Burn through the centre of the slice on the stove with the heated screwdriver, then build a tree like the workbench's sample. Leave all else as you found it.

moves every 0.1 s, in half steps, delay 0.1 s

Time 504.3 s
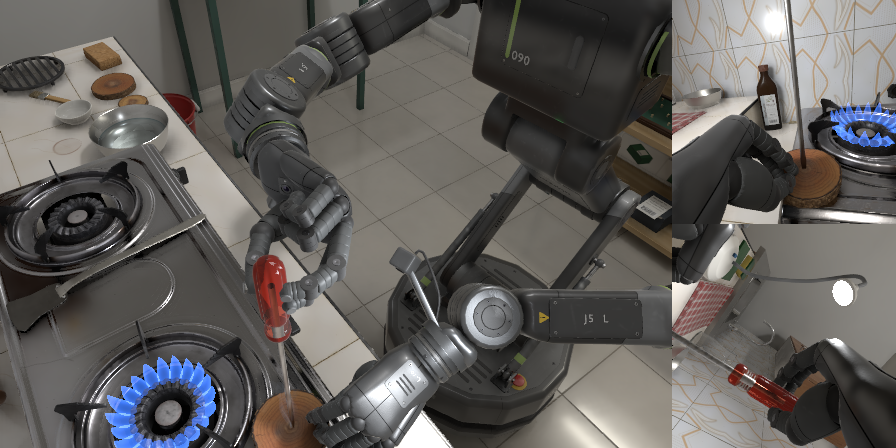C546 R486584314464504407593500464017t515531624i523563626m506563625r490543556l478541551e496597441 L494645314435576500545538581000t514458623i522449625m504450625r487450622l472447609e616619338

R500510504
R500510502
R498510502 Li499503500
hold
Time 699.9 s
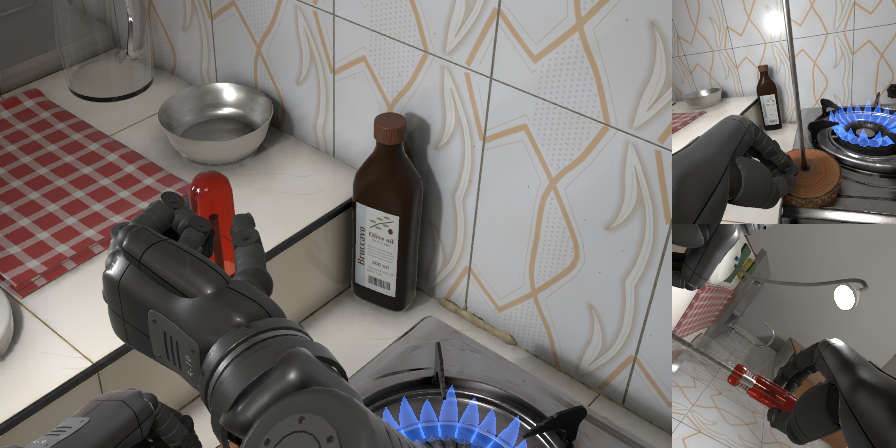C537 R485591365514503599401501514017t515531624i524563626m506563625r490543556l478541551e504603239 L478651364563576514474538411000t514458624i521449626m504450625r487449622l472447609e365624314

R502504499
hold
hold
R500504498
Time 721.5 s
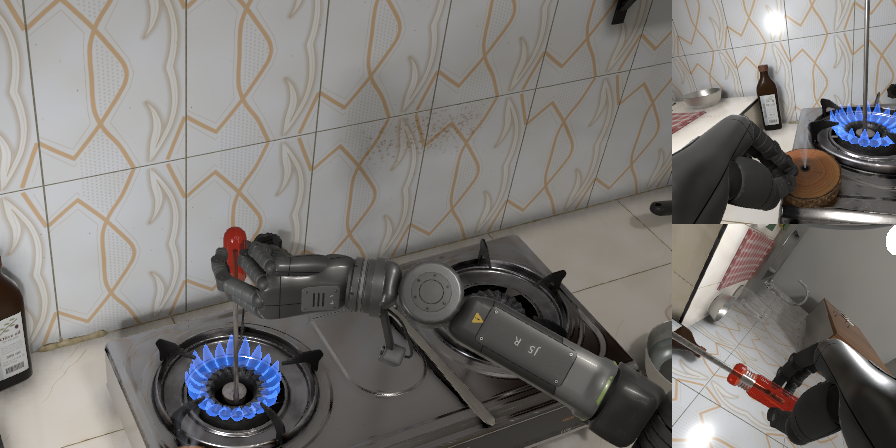C539 R490684461430502571429503430017t516531624i525563625m506563625r490543556l478541551e609692409 L479745426509576564574538444000t514458623i522449626m504450625r487449622l472447609e486719302

hold
hold
hold
hold
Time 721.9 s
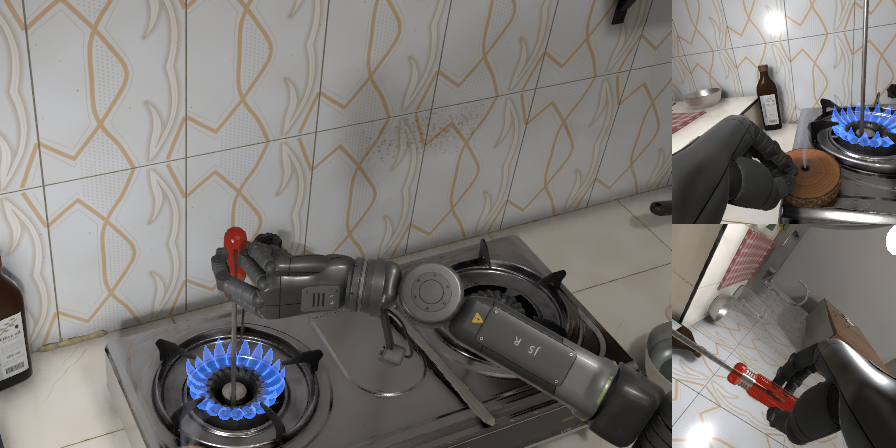C539 R490684461430502571429503430017t516531624i525563625m506563625r490543556l478541551e609692409 L479745426509576564574538444000t514458623i522449626m504450625r487449622l472447609e486719302

hold
hold
hold
hold
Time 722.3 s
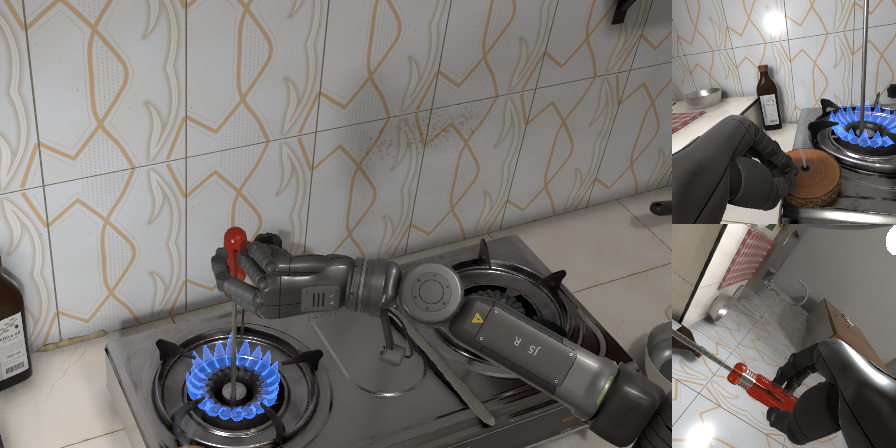C539 R490684461430502571429503430017t516531624i525563625m506563625r490543556l478541551e609692409 L479745426509576564574538444000t514458623i522449626m504450625r487449622l472447609e486719302

hold
hold
hold
hold
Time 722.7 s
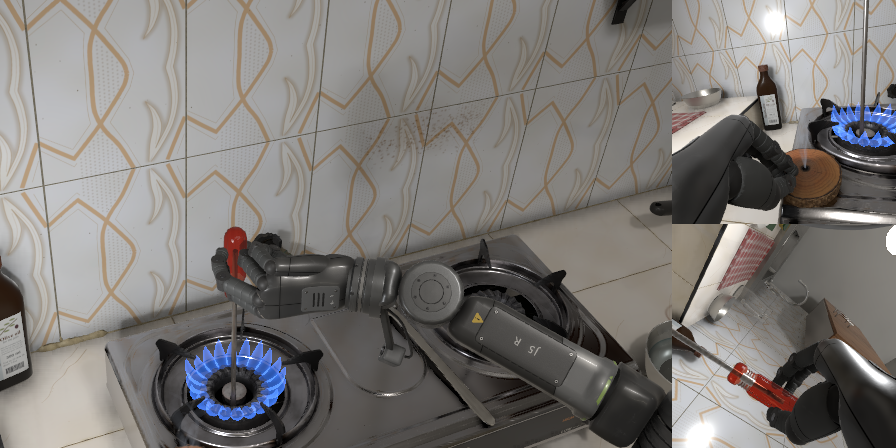C539 R490684461430502571429503430017t516531624i525563625m506563625r490543556l478541551e609692409 L479745426509576564574538444000t514458623i522449626m504450625r487449622l472447609e486719302

hold
hold
hold
hold
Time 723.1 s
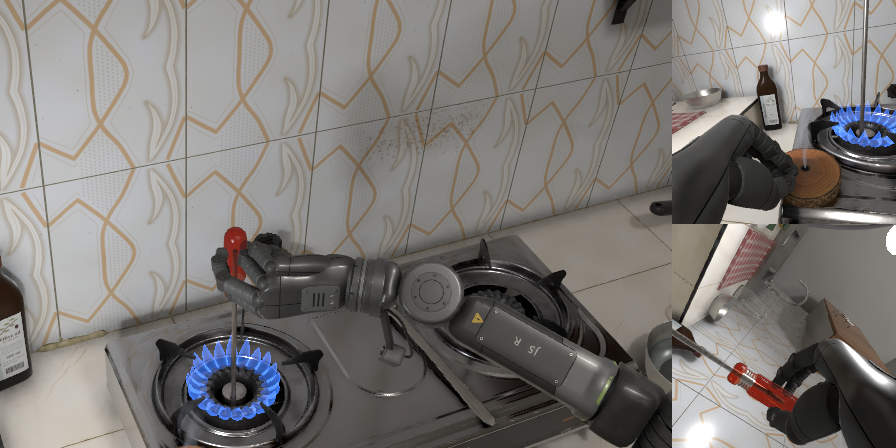C539 R490684461430502571429503430017t516531624i525563625m506563625r490543556l478541551e609692409 L479745426509576564574538444000t514458623i522449626m504450625r487449622l472447609e486719302

hold
hold
hold
hold
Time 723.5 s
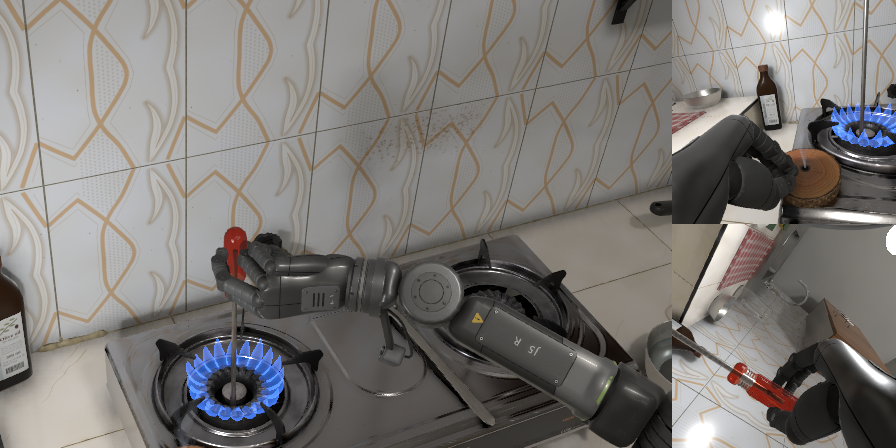C539 R490684461430502571429503430017t516531624i525563625m506563625r490543556l478541551e609692409 L479745426509576564574538444000t514458623i522449626m504450625r487449622l472447609e486719302

hold
R502498500496500503500
R502498500495500505500
R502498498
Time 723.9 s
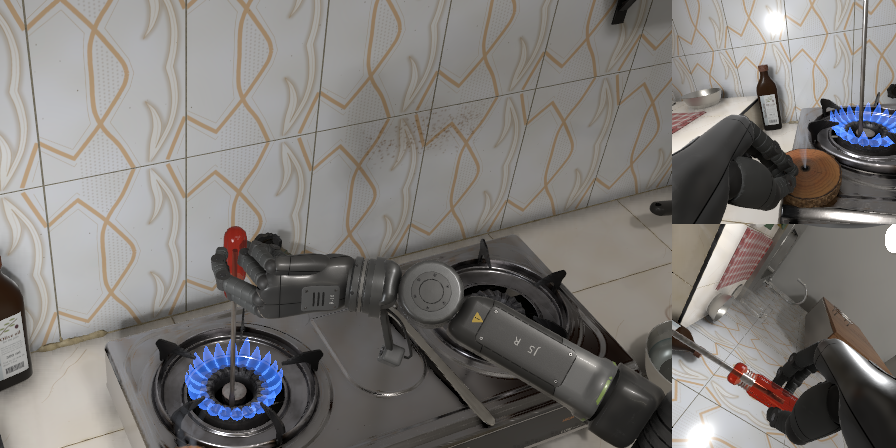C539 R490684461430503571429502430017t516531624i525563625m506563625r490543556l478541551e609692409 L479745426509576564574538444000t514458623i522449626m504450625r487449622l472447609e486719302

R504496497498500502500
hold
hold
hold
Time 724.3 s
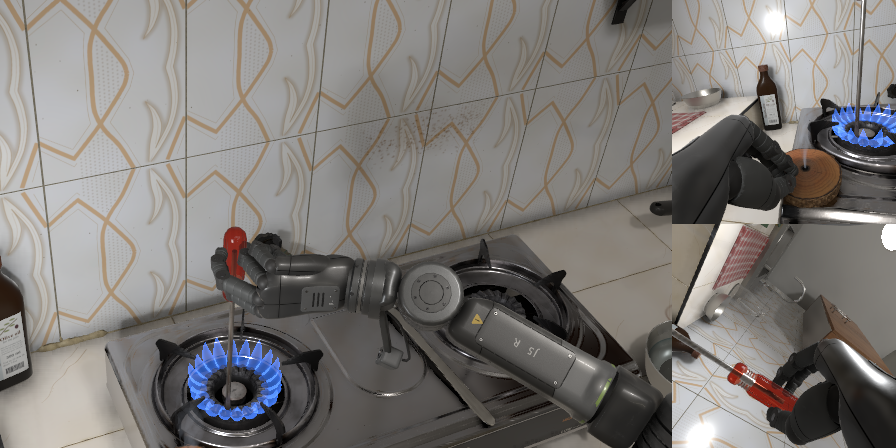C539 R490684461430503571429500430017t516531624i525563625m506563625r490543556l478541551e609693409 L479745426509576564574538444000t514458623i522449626m504450625r487449622l472447609e486719302

R502498500
hold
hold
Rt501524491
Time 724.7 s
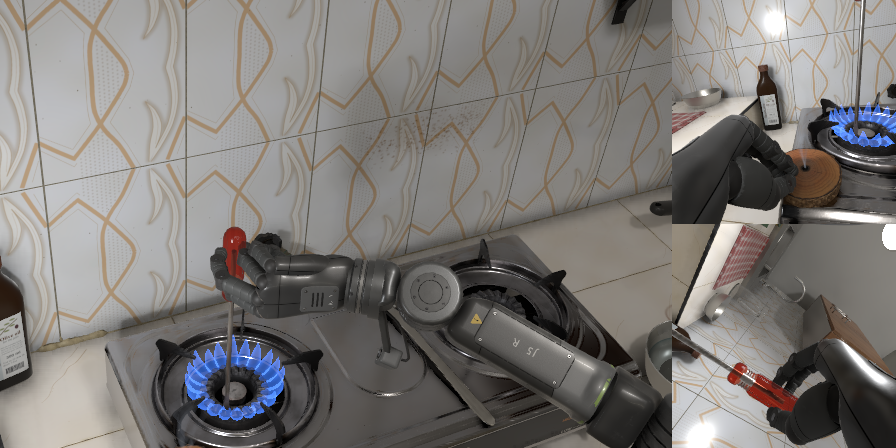C539 R490684461430503571429500430017t516531624i525563625m506563625r490543556l478541551e609693409 L479745426510576564574538444000t514458623i522449626m504450625r487449622l472447609e486719302

hold
hold
hold
hold
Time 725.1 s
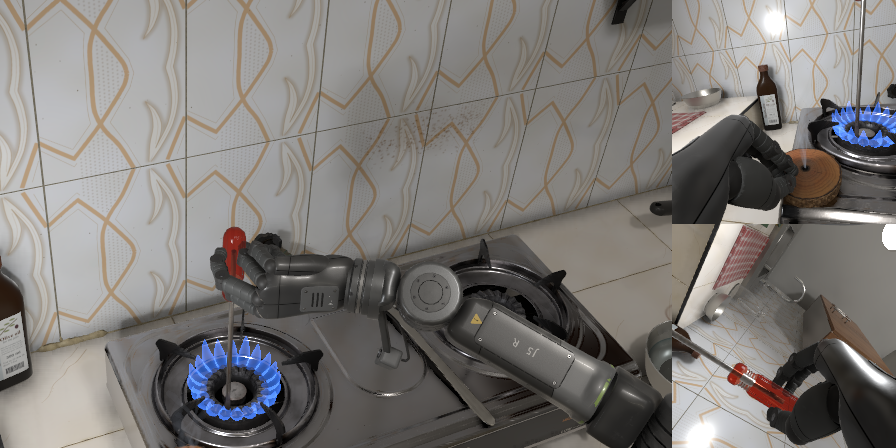C539 R490684461430503571429500430017t516531624i525563625m506563625r490543556l478541551e609693409 L479745426509576564574538444000t514458623i522449626m504450625r487449622l472447609e486719302

hold
hold
hold
hold
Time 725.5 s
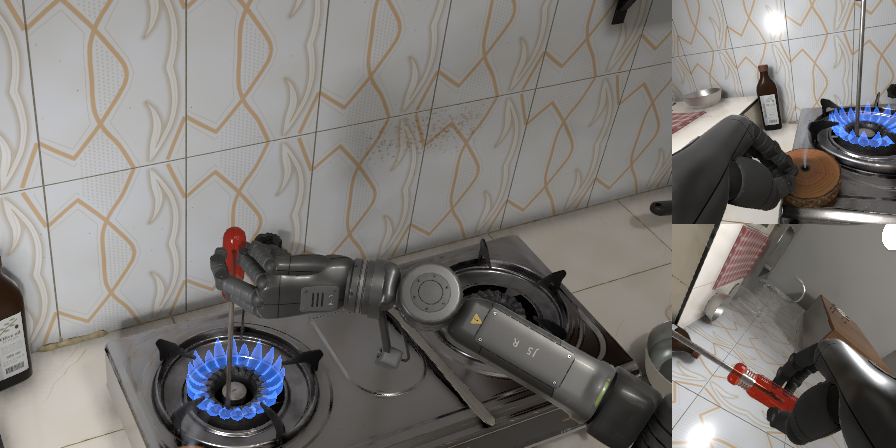C539 R490684461430503571429500430017t516531624i525563625m506563625r490543556l478541551e609693409 L479745426510576564574538444000t514458623i522449626m504450625r487449622l472447609e486719302

hold
hold
hold
hold
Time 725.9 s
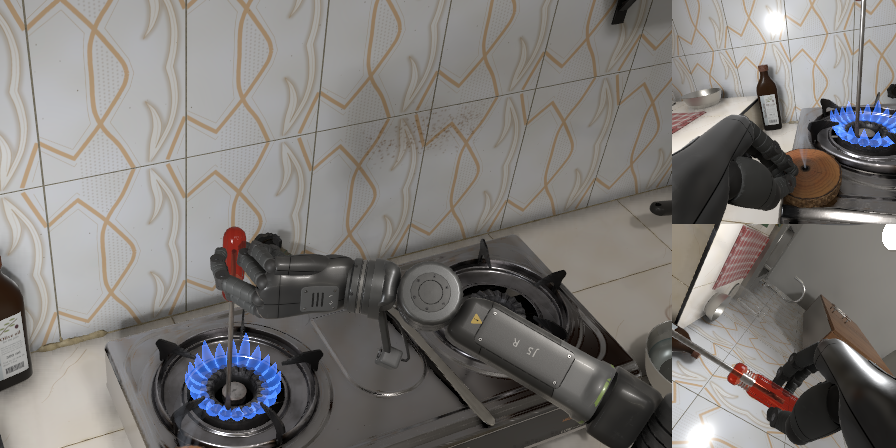C539 R490684461430503571429500430017t516531624i525563625m506563625r490543556l478541551e609693409 L479745426510576564574538444000t514458623i522449626m504450625r487449622l472447609e486719302

hold
hold
hold
hold
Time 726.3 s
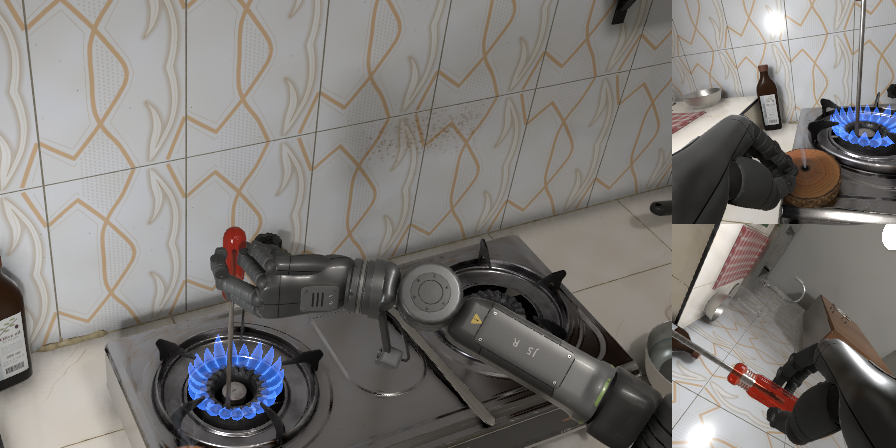C539 R490684461430503571429500430017t516531624i525563625m506563625r490543556l478541551e609693409 L479745426510576564574538444000t514458623i522449626m504450625r487449622l472447609e486719302

hold
hold
hold
hold
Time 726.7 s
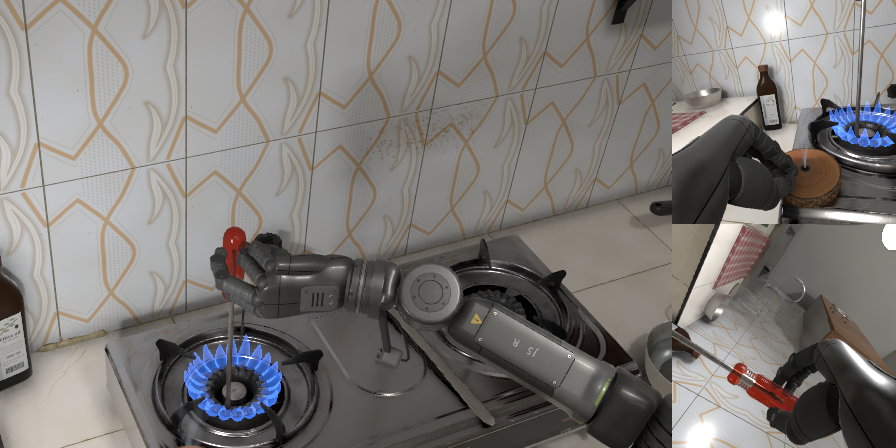C539 R490684461430503571429500430017t516531624i525563625m506563625r490543556l478541551e609693409 L479745426510576564574538444000t514458623i522449626m504450625r487449622l472447609e486719302

hold
hold
hold
hold
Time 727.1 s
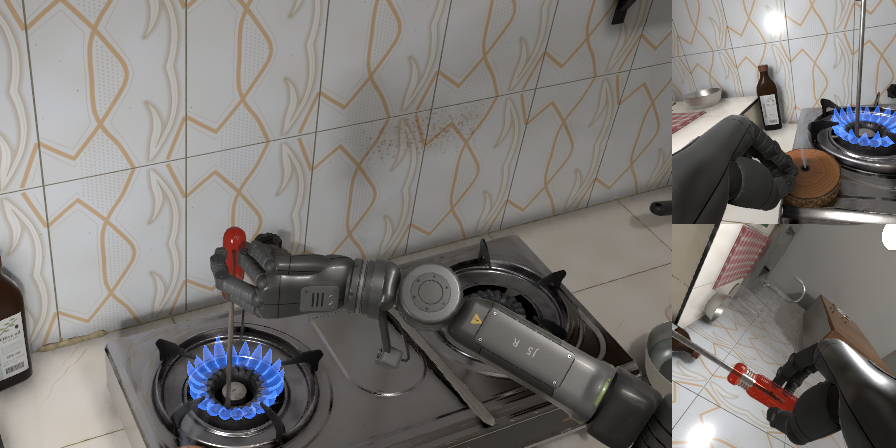C539 R490684461430503571429500430017t516531624i525563625m506563625r490543556l478541551e609693409 L479745426510576564574538444000t514458623i522449626m504450625r487449622l472447609e486719302

hold
hold
hold
hold
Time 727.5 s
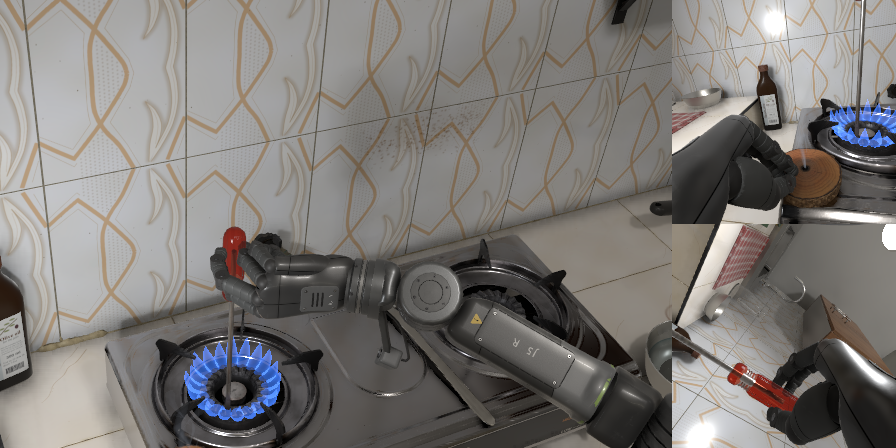C539 R490684461430503571429500430017t516531624i525563625m506563625r490543556l478541551e609693409 L479745426510576564574538444000t514458623i522449626m504450625r487449622l472447609e486719302

hold
hold
hold
hold
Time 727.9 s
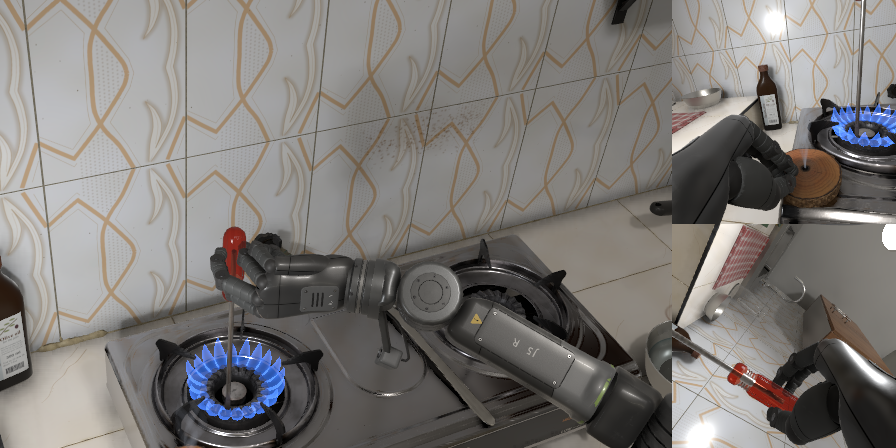C539 R490684461430503571429500430017t516531624i525563625m506563625r490543556l478541551e609693409 L479745426510576564574538444000t514458623i522449626m504450625r487449622l472447609e486719302

hold
hold
hold
hold
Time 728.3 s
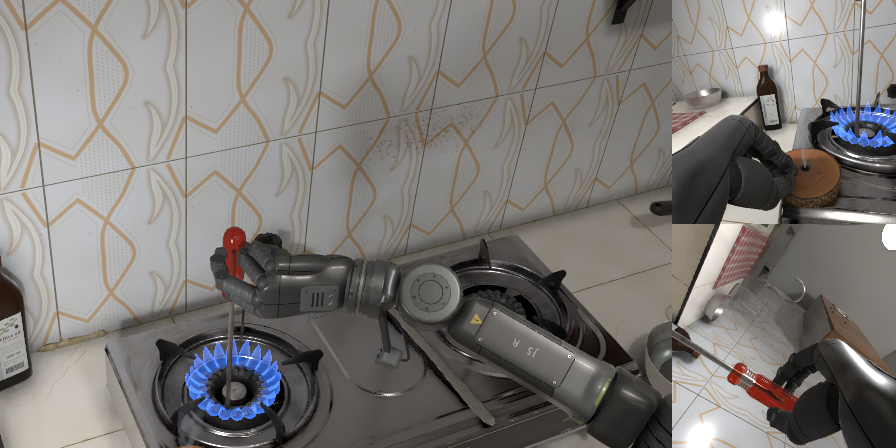C539 R490684461430503571429500430017t516531624i525563625m506563625r490543556l478541551e609693409 L479745426510576564574538444000t514458623i522449626m504450625r487449622l472447609e486719302

hold
hold
hold
hold
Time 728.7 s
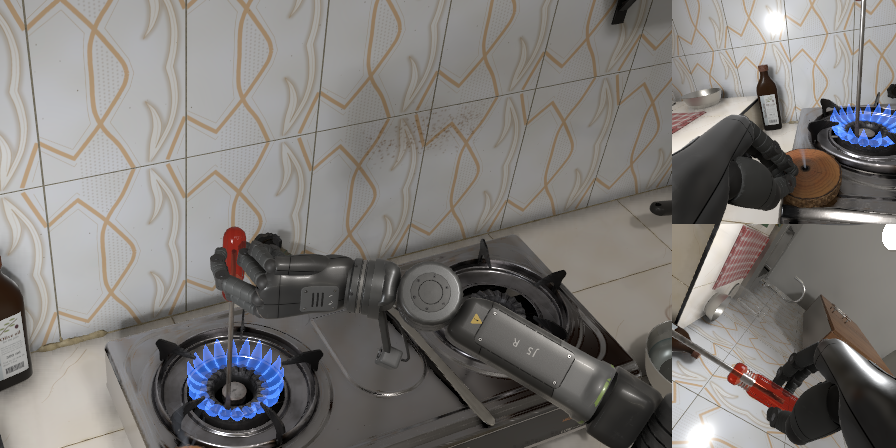C539 R490684461430503571429500430017t516531624i525563625m506563625r490543556l478541551e609693409 L479745426510576564574538444000t514458623i522449626m504450625r487449622l472447609e486719302

hold
hold
hold
hold
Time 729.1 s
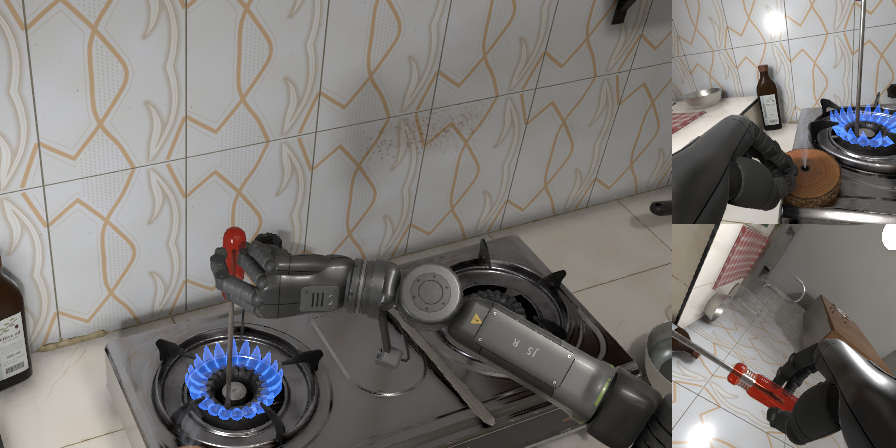C539 R490684461430503571429500430017t516531624i525563625m506563625r490543556l478541551e609693409 L479745426510576564574538444000t514458623i522449626m504450625r487449622l472447609e486719302

hold
hold
hold
hold
